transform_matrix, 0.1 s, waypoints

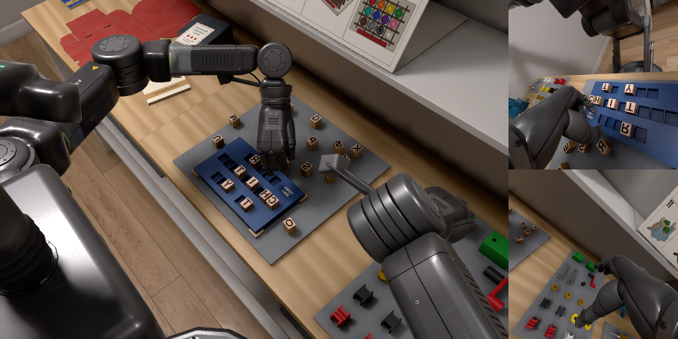R 434 -211 1032, 0 0 -100, 100 0 0, 96, tips 15 -12 123, 21 106 124, 4 106 125, -13 107 122, -28 104 102. L 454 150 855, -1 0 -100, 70 71 -1, 15, tips 15 -26 124, 15 -67 125, 6 -44 73, -10 -41 65, -21 -39 59. Base. Camera 115 -338 1612, 32 52 -79, 77 -63 -11
right matrix: 0.000 1.000 -0.003 0.434 1.000 0.000 -0.001 -0.211 -0.001 -0.003 -1.000 1.032; gripper: 0.096; thumb: 0.015 -0.012 0.123; index: 0.021 0.106 0.124; middle: 0.004 0.106 0.125; ring: -0.013 0.107 0.122; little: -0.028 0.104 0.102
left matrix: -0.712 0.702 -0.010 0.454 0.702 0.712 0.000 0.150 0.007 -0.006 -1.000 0.855; gripper: 0.015; thumb: 0.015 -0.026 0.124; index: 0.015 -0.067 0.125; middle: 0.006 -0.044 0.073; ring: -0.010 -0.041 0.065; little: -0.021 -0.039 0.059
base: 0.000 0.000 0.000

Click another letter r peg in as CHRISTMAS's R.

right matrix: 0.000 1.000 -0.002 0.434 1.000 0.000 -0.001 -0.211 -0.001 -0.002 -1.000 1.032
left matrix: -0.828 0.560 0.001 0.471 0.560 0.828 0.002 0.155 0.001 0.002 -1.000 0.856; gripper: 0.014; index: 0.015 -0.066 0.125; middle: 0.006 -0.044 0.074
